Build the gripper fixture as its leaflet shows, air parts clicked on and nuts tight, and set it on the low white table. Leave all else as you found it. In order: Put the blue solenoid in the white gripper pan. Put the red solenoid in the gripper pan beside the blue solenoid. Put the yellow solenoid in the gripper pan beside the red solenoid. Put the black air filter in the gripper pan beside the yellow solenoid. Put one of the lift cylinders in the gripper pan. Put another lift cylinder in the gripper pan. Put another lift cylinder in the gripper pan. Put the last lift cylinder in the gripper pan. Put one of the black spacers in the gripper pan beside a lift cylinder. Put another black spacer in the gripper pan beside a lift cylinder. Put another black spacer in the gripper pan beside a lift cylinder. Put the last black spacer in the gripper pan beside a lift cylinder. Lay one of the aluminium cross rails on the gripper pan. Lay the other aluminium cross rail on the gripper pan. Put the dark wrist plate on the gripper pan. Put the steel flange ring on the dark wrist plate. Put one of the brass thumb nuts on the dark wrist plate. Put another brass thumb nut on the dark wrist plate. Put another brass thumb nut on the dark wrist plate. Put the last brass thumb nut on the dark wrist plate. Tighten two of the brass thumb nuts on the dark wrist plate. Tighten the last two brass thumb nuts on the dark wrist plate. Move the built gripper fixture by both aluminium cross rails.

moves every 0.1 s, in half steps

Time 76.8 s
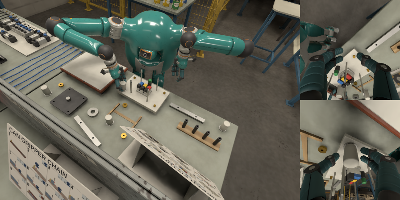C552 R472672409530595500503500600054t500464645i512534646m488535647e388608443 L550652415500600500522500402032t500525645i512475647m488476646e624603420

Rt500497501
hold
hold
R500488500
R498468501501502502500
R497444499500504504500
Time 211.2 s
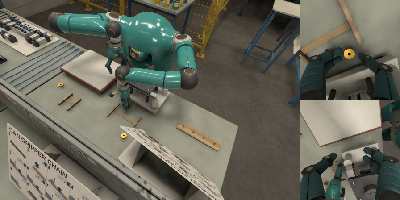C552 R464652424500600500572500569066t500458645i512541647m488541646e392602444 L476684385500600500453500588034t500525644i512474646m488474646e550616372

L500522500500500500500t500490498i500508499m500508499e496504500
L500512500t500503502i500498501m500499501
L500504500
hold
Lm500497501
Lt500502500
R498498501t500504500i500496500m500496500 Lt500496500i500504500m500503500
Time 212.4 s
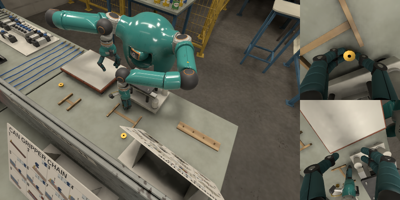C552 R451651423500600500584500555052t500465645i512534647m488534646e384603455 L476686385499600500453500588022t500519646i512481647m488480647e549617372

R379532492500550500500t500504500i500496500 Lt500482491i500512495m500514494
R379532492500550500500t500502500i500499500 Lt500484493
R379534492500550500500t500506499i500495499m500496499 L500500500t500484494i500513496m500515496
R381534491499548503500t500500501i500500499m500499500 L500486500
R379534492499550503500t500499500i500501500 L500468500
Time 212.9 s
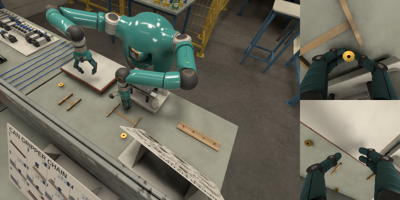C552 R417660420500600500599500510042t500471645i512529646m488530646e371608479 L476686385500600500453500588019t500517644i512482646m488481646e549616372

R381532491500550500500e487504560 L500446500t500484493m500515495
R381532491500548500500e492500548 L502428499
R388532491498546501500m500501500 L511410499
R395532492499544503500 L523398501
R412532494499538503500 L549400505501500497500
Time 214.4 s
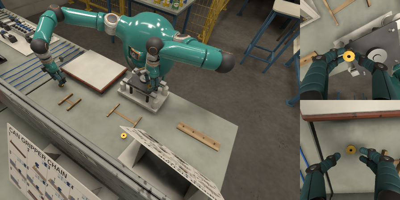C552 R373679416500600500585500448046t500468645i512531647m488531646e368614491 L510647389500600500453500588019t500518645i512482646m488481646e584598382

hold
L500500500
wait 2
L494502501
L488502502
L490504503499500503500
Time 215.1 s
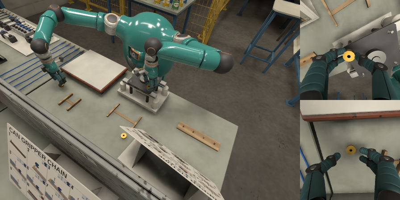C552 R373679417501600500585500448046t500468645i512531647m488531646e368614491 L508648389500600500453500588019t500518645i512482646m488481646e582598381

L496504500
L500502500500500500500
hold
L500500500
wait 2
L503502501
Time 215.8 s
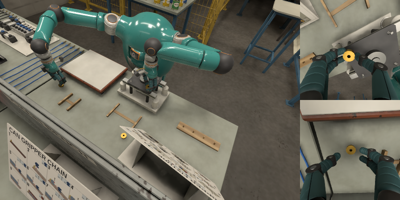C552 R373679417501600500585500448046t500468645i512531647m488531646e368614491 L508649389500600500453500588019t500518645i512482646m488481646e582598381

L503504501
L500508500
L500510500
L500510500
L500510500
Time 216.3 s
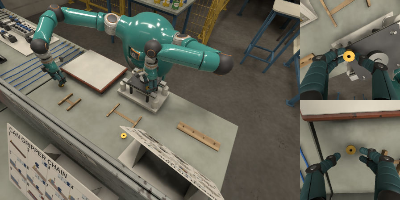C552 R373679417501600500585500448046t500468645i512531647m488531646e368614491 L508651389500600500453500588019t500518645i512482646m488481646e583599381

hold
hold
hold
hold
L500498500500508500500
L500498500500548500500m500516494
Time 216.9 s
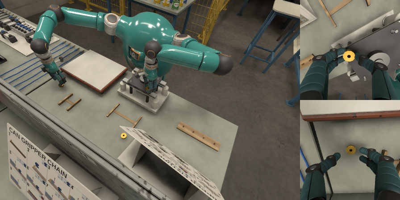C552 R373679417501600500585500448046t500468645i512531647m488531646e368614491 L508652389500600500459500591019t500518645i512482646m488481646e583599380

L501500502500592500500e501508497
L501500502502612499500
L500498500502614499500
L500498500503614501500e500514496
L500500500501616502500
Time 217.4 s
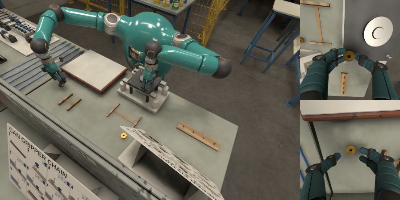C552 R373678416500600500585500448046t500468645i512531647m488531646e368614491 L509652389500600500559500581019t500518645i512482646m488481646e582603379

L500498500500616500500
L500498500500608500500e498512497
L500498500500568500500
L499498503500524500500
hold
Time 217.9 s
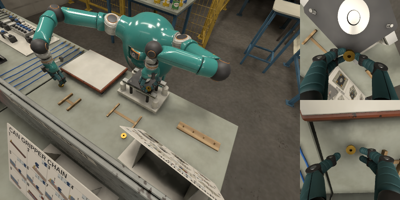C552 R373679416500600500585500448046t500468645i512531647m488531646e368614491 L509652389500600500595500531019t500518645i512483646m488482646e582606378

hold
L500500500500500500500
hold
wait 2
R503516501501502502500t500502500i500498500m500498500 Lt500486495i500510497m500513495
R504530503499502503500 Lt500494498i500504499m500506498
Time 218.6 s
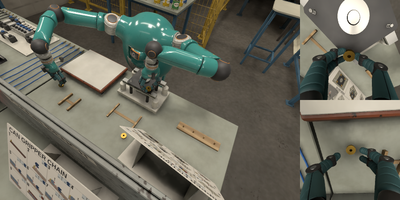C552 R373680417500600500585500447046t500468645i512531647m488531646e368614491 L509652389500600500595500531019t500518645i512482646m488482646e583606379

R501536502t500509498i500493499m500494499 Lt500501500i500499500m500499500
R500532500t500501500i500499500m500499500 Lt500502500i500498500m500498500
R500524500t500508498i500494499m500494499 Lt500503500i500497500m500497500
R500512500t500499501i500500501m500499500 Lt500503500i500496500m500496500
R500506500t500505500i500496500m500496500 Lt500507500i500493500m500493500
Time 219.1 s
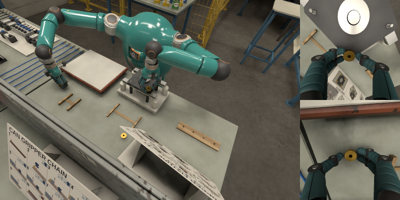C552 R373687417499600500585500447034t500475644i512525646m488526646e367616491 L509652389500600500595500531026t500522645i512479646m488478646e582606378

Rt500497502i500501501m500501501
Rt500498501 Lm500497500
hold
Rt500505500i500497501m500497501 L498496501t500501500i500499500m500499500
R498504501t500513499i500489500m500489500 L498480501500498500500
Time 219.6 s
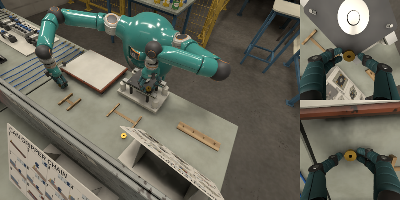C552 R373687417500600500585500447034t500473646i512525646m488525646e367616491 L509651389500600500595500531037t500528645i512474646m488473646e582606378

R497504502502500499500t500513500i500488500m500488500 L496464493499492498500
Rt500503499i500497499m500497499 L484460470499482498500
Rt500509496i500493497m500494497 L469466444499474498500
Rt500516492i500487495m500488495 L453492416497464499500
Rt500518492i500486495m500486495 L445520396496458497500e446506484
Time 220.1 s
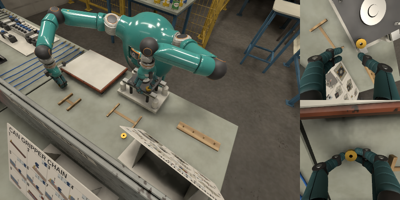C552 R373687417500600500585500447020t500482645i512519646m488519646e367616491 L503644378501600499587500549038t500528645i512473646m488472646e575604377

Ri500485495 L443534390496456497500
R498502501 L441538389495454498500
R501488502500498500500 L442544391495454498500
R503472501500492500500 L443548392495456498500
R511456499500478500500 L450560406495458498500
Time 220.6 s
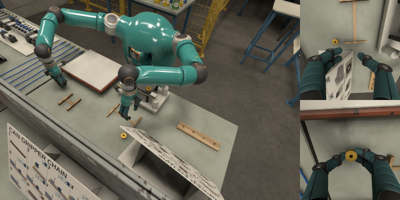C552 R373684417500600500586500450019t500483644i512518646m488518646e368616491 L487654348504600499559499581038t500528645i512473646m488472646e555609373

R526448497500462500500 L461574426494460497500
R549444493500448500500 L474578448496466497500
R570448491500440500500 L484574470497472499500
R588456490502434499500 L492564486496478500500
R597464490502430499500 L497550495497484499500
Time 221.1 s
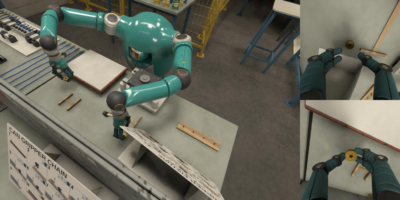C552 R388671415500600500600500497019t500483644i512518646m488518646e368613488 L481673335507600498532499595038t500528645i512473646m488472646e542619373

R602468489500426500500e509492454 L499532498
R603470488500426500500e515488444 L499518498
R602470487502428499500
R602470487502428499500
R603470488502428499500
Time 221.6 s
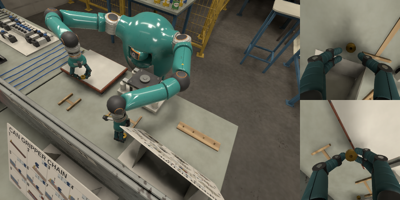C552 R417662412499600500578501562019t500483644i512518646m488518646e373611472 L481678335508600498529500596038t500528645i512473646m488472646e541621373

R602470487502428499500
R601470488500428500500
R602468487499426498500
R601470488502428499500
R601470488502428499500e563486424
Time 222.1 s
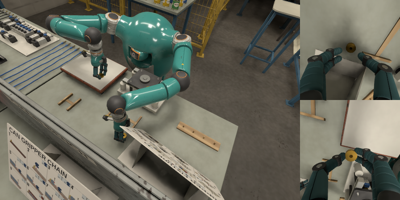C552 R446654409499600500520500598019t500483644i512518646m488518646e385609450 L481678335508600498529500596038t500528645i512473646m488472646e542621373

R602470487502428499500e570478429
R602470487500428500500e573462441
R598472487499432498500e571462451
R590478489502438499500
R577484490502446499500
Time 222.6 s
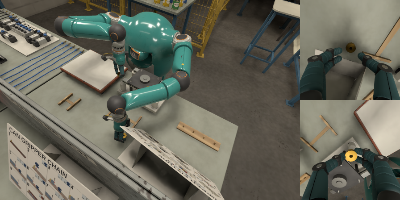C552 R473646406499600500456499590019t500483644i512518646m488518646e405602434 L481678335508600498529500596038t500528645i512473646m488472646e541621373

R566492491499454498500e553486473 L500500500
R545506495499466498500e534480488
R529516498500476500500e518494492
R512516498500488500500e509502495
R503512498499496498500e499506498
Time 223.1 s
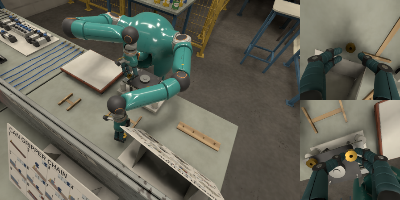C552 R484648404500600500431499573019t500483644i512518646m488518646e415600429 L481678335508600498529499596038t500528645i512473646m488472646e542621373

R500506500
hold
hold
hold
R504500495
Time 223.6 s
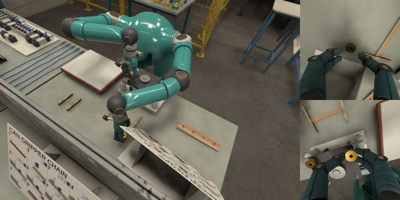C552 R484649404500600500431501572019t500483644i512518646m488518646e414600429 L481678335508600498529500596038t500528645i512473646m488472646e542621373

R509502491
R508504493
R503504498
hold
hold
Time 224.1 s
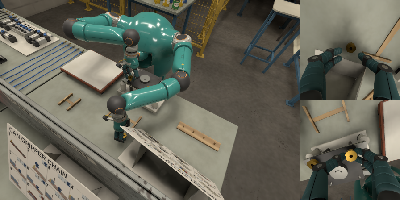C552 R486649403500600500431500573019t500483644i512518646m488518646e415601428 L481678335508600498529500596038t500528645i512473646m488472646e542621373

hold
R502498499
R502498499497500499500
R502500499
R502504499
hold
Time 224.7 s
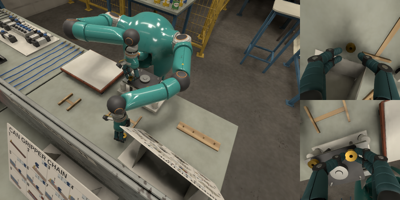C552 R486650403501600498431502573019t500483644i512518646m488518646e416601428 L481678335508600498529500596038t500528645i512473646m488472646e542621373

hold
hold
R500502500
R500506500501500502500
R500508500
R500508500
